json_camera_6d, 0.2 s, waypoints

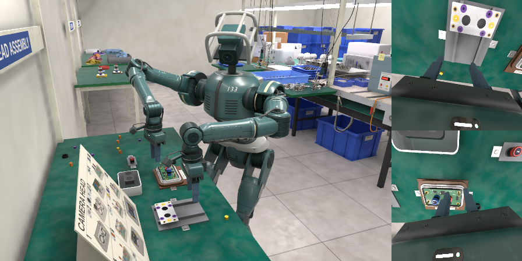R -170 113 1244, 0 93 36, -54 -30 79, 31. L -10 204 973, 3 94 35, -25 -34 91, 63. Base. Camera 1434, 0 -93 -36
{"right": {"position": [-0.170, 0.113, 1.244], "rotation": [-0.840, 0.197, -0.505, -0.542, -0.299, 0.785], "gripper": 0.031}, "left": {"position": [-0.010, 0.204, 0.973], "rotation": [-0.967, 0.113, -0.226, -0.252, -0.336, 0.908], "gripper": 0.063}, "base": [0.000, 0.000, 0.000]}

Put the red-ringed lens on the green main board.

{"right": {"position": [-0.191, 0.109, 1.261], "rotation": [-0.597, 0.290, -0.748, -0.802, -0.212, 0.558], "gripper": 0.031}, "left": {"position": [-0.010, 0.204, 0.972], "rotation": [-0.967, 0.114, -0.228, -0.253, -0.335, 0.908], "gripper": 0.063}, "base": [0.000, 0.000, 0.000]}
